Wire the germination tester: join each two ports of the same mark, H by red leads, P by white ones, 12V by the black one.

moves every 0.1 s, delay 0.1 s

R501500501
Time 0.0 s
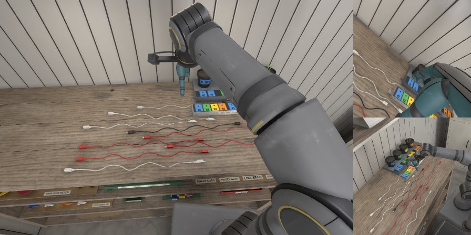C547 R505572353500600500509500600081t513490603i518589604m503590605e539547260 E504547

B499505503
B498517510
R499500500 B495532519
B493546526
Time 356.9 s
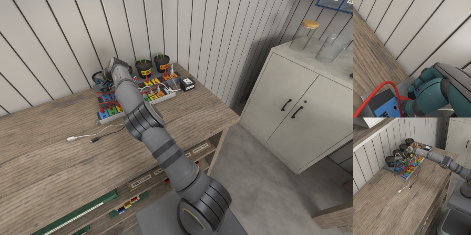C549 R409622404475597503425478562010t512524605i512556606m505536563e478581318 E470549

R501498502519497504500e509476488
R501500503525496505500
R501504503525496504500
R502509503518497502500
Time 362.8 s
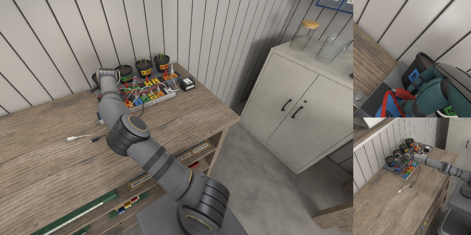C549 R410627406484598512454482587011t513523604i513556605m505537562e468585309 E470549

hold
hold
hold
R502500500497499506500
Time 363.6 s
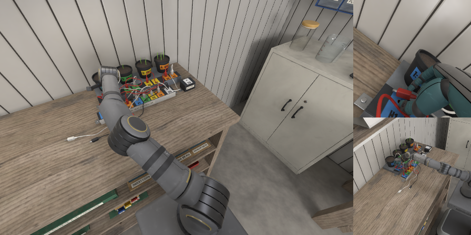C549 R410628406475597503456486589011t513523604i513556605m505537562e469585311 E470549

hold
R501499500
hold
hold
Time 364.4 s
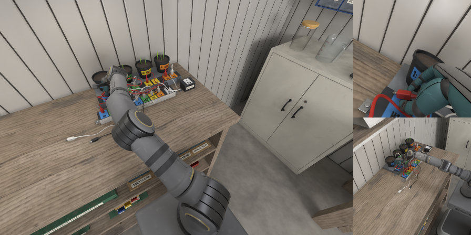C549 R410628405463593497457485589009t513524604i513555605m505536562e471583312 E470549

Rt500503500i500495500
Rt500503500i501495500
Rt500503500i501495500
Rt499500500i500498499
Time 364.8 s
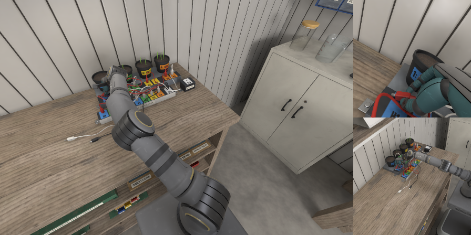C549 R410628405463593497457485589003t513527604i513550606m505536562e471583312 E470549

Rt500505499i501493498m500500499
Rt501510497i502489496m500500497
Rt501512497i502488496
Rm500500497
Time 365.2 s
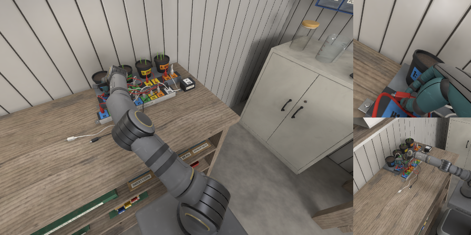C549 R410628405463593497457485589002t513528604i514548605m505537561e471583312 E470549

Rm500500497
hold
Rm500500497
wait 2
R501497500t502517494i503484493m500500498
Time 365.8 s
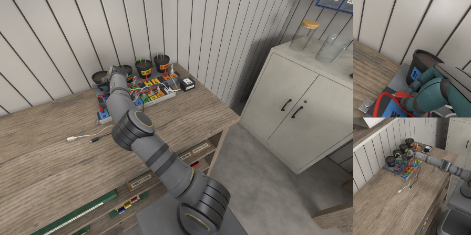C549 R410628405463593497457485589002t512528605i514548605m505537556e471583312 E470549

R501494500500499499500t502519493i503481492m500500498
R500490500504497495500
R499487499509494489500m500501498
R497486497517490481500t505519493
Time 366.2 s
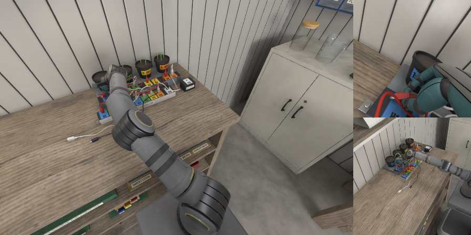C549 R410627405464593498456485588000t510529604i516547605m505537554e471583312 E470549

R496487496523486474500
R494489494528482468500i502481491
R494491494531481464500
R494495493532480463500
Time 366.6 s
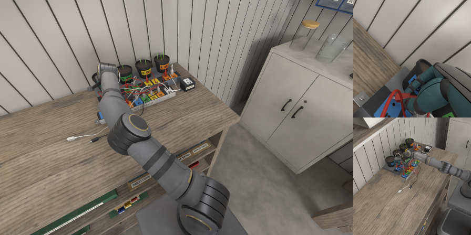C549 R410623405487598515440481578001t510529604i515547605m505538553e468584309 E470549

R495499493531481464500
R496502494527484469500
R497503496522487474500
R499502497514491483500
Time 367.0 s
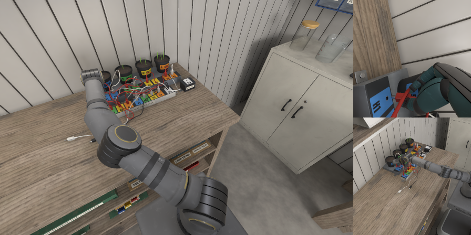C549 R409622404518587546419486557001t510528604i514547605m505538553e463586301 E470549

hold
R501500500
hold
hold
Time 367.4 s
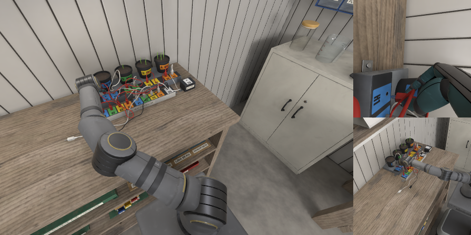C549 R409622403526577558413492549001t510528604i514547605m505538553e461587298 E470549

R500501498503500503500
R501503496506500505500t505521492i504480491
R501504493508500507500
R502505493509500507500
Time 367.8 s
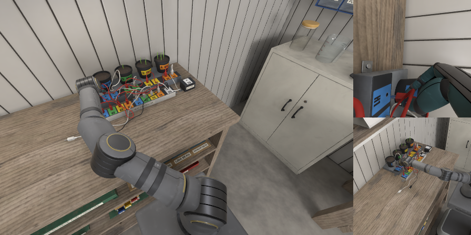C549 R408623403524576560413489549001t510528604i514547605m505538553e461587296 E470549

R502506499
R502507505504501503500
R501506507
R501505505
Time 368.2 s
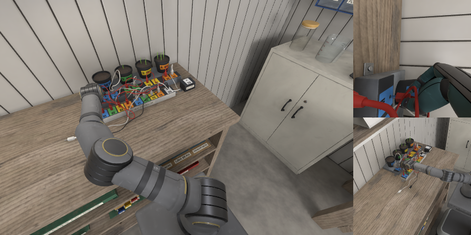C549 R408624402520573566414480548001t510528604i514547605m505538553e460585292 E470549

R500504501
R500504500
hold
R501503500
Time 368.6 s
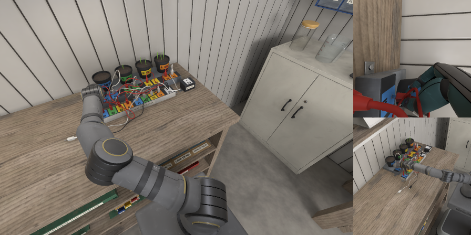C548 R408626403520572566415479548001t510528604i513547605m505538553e460586293 E470549

hold
hold
hold
R502503501
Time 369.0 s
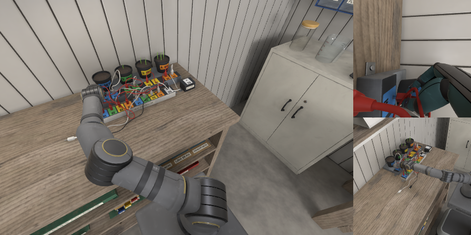C548 R408626403520572566415479548001t509529604i513547605m505538553e460586293 E470549

R502505501
R502507501
R502509501t505519493i504481492
R502509501
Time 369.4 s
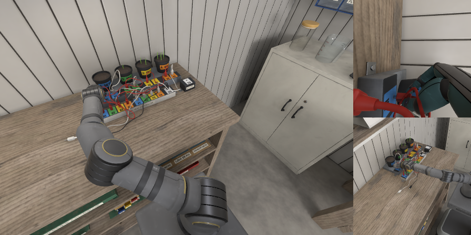C548 R408626403520572567415479548001t509529604i513547605m505538553e460586293 E470549

R502509502
hold
hold
R501504502
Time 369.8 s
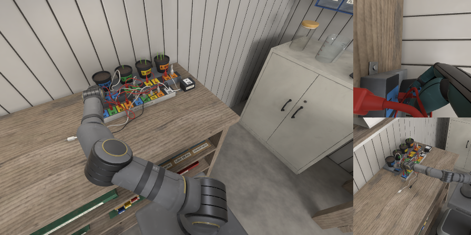C548 R408627403520572567415479548000t508530604i513548606m505538553e459586293 E470549

R500502501
hold
hold
R501502501
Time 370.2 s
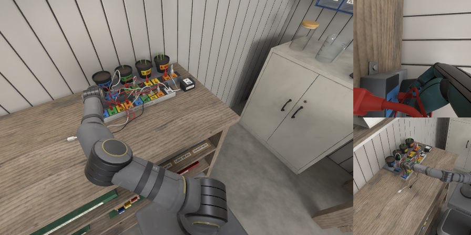C548 R408627403520572567415479548000t507530604i513548606m505538553e459586293 E470549

hold
hold
R501501501t506515495i503482493m500500501
R501499501498501502500t506506498i502492496m500500502
R501497502489505509500t505496500i499504499m500499505e505496509
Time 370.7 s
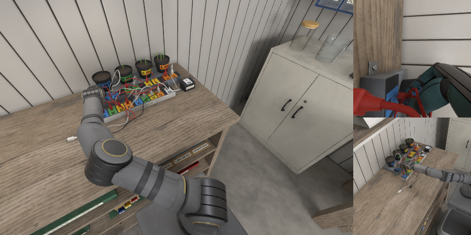C548 R408627403520572566415479548000t508530604i516548606m505538553e459586293 E470549

R503495504479509517500t504493501i496508499m500498507
R504492506471513523500t504493501i497509500m500499507
R505490507467514527500t503494501i498507500m500499503
R505490507465515528500t501497500i499502500m500500502
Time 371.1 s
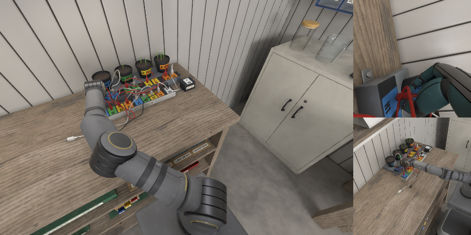C549 R409626403512587548424477561009t513524604i513555605m505536560e462585297 E470549

R505490507465515528500t500499500m500501502
R506490507464515528500t499501500
R506490506466514527500
R505493505475510520500
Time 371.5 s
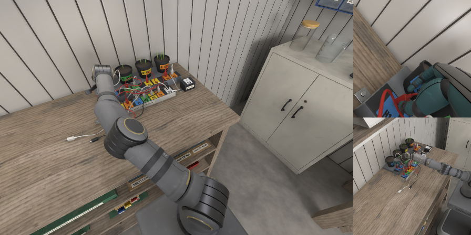C549 R409623404487598512442483580012t513522605i513556605m505537562e467584308 E470549

hold
R502498501494502505500
hold
R501499500m499500501
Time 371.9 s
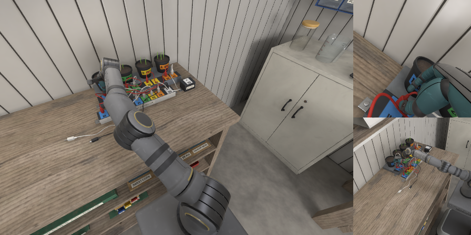C549 R410622404474597497450489586011t512523605i513556605m505537562e471585314 E470549

hold
Rt500503500i500497500
Rt500505500i500495500m500500499
R500499501t500505500
Rt500505500i500495500
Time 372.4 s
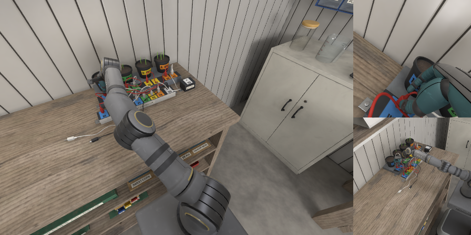C549 R410622404474597497450489586008t512525605i513554605m505537563e471585314 E470549

Rt501505500i501495500
R501500501t501505500i501495500
Rt500505500i500495500
R501501501t500502500i500495500
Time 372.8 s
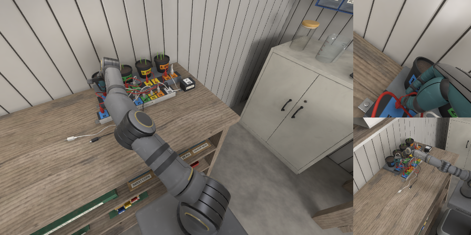C549 R410622404474597497450489586000t513531605i514548606m505537562e471585314 E470549

R501502500t500504499i500496499
R501504500t501509497i502491497m500500498
R501505500t501510497i502490497m500500497
hold
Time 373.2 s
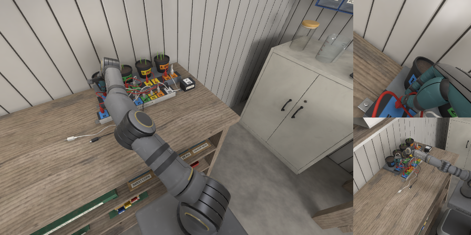C549 R410622405474597497450489586000t513532605i513547606m505537562e471585314 E470549

R500505501m500500497
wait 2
Rm500500497
hold
R500503501
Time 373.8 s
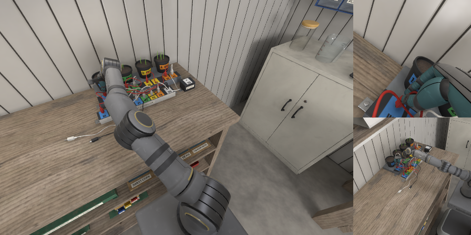C548 R410622405474596497450489586000t513533605i514547606m505537557e471585315 E470549

R500502501
hold
R500502500
R500504500
R500507500
R500510500
R500512501
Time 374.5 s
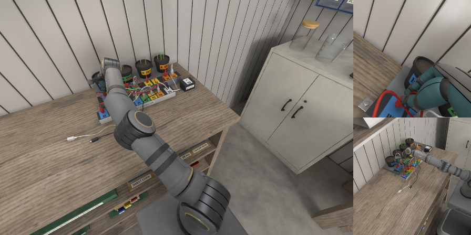C548 R410622404474596497450489586000t513533605i514547606m505537555e471585314 E470549

R499515501
R499517501
R499515501
R499516502
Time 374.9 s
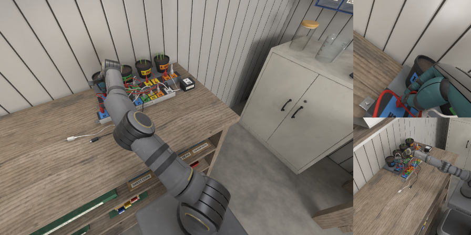C548 R410623405473596497450489586000t514533605i514547606m505537555e470585314 E470549

hold
R499515503
R499510503
R499506503
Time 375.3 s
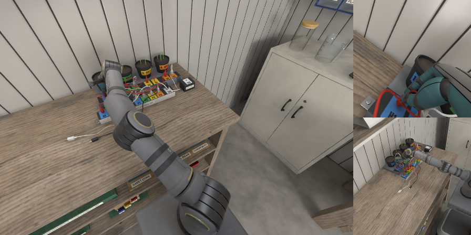C548 R409624405473596497450488586000t515534605i514547607m505537555e470585315 E470549

R499505503
hold
R500505502
hold
hold
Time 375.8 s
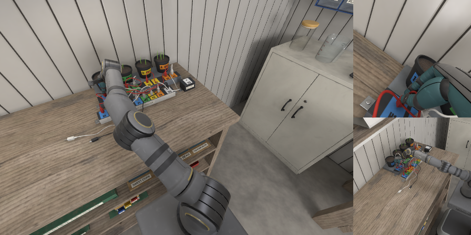C548 R410623404474596497450489586000t515533605i514546606m505537555e471585314 E470549

hold
R500502501t499508498i501492497
R500500501t498500499i499500499m500500503
R501499501t498492499i498508499m500500505
R501499501t498489499i498511499m500500505
R501498500t498488500i499511499m500501503
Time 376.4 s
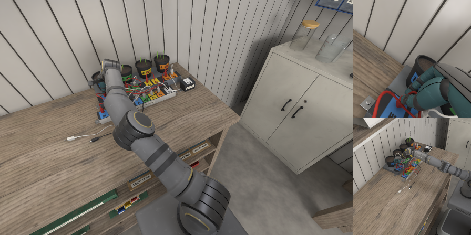C549 R410623404474596497450490586000t514531605i514548606m505537557e471585314 E470549

R501496498t500492500i500506500m500500502
R503492495t500497500m500500502
R504487493
R505483493
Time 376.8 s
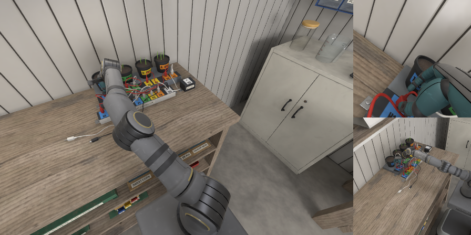C549 R410622403474597497450489586014t513521604i513558605m505537561e471584313 E470549

R504479493
R505473485499500501500
R507467474498499502500
R510468460496498504500
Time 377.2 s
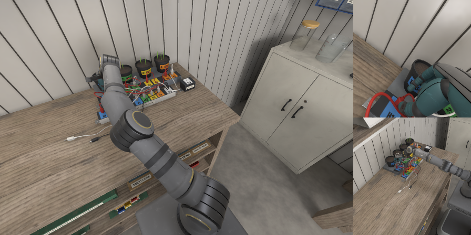C549 R411617401474596497450489586014t512521604i513558605m505537562e471580310 E470549

R513475449493497506500
R515487442491496508500e522455456
R516499439489495509500e529457460
R516514437488494509500
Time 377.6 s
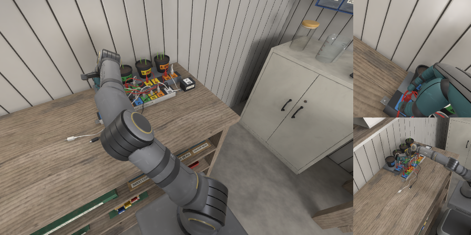C549 R414608387468594491449491585014t512521604i513558605m505537562e474568298 E470549

R516526437487494509500
R515538438487494509500
R515545441487494509500
R513547449488494509500
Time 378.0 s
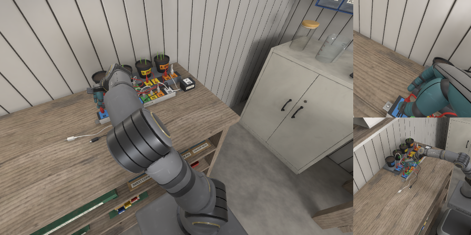C549 R418614367459588477444495583014t512521604i513558605m505537562e485557288 E470549

R511544460489495509500
R508534474492496507500
R505524486494498505500
R503513494
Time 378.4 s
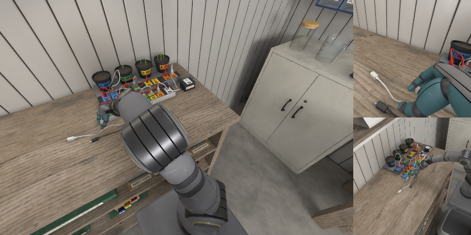C549 R421627352452581465440499580014t512521604i513558605m505537562e490554287 E470549

hold
hold
hold
hold
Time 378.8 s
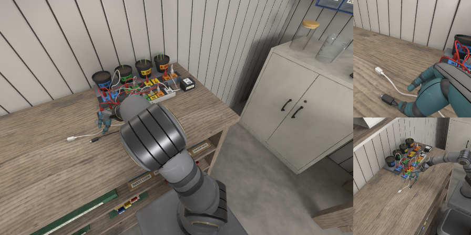C549 R422630350451579462439500579014t512521604i513558605m505537562e489554288 E470549

R494507495495502507500
R488514490490505514500
R483519487486507520500
R482521486485508521500
R487520491489507516500
